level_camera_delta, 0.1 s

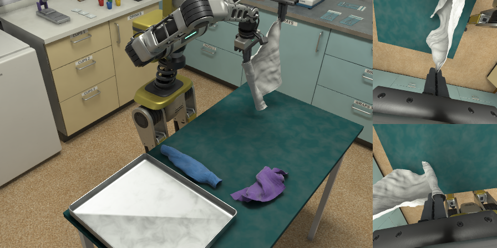R 248 707 1317, 11 99 13, -64 16 -75, 2. L 399 590 1471, 6 100 7, -77 0 64, 2. Base. Camera 1003, 0 62 79, 100 -1 0

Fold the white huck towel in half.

R508517496506500495501 L503474479506500496501 B500500500
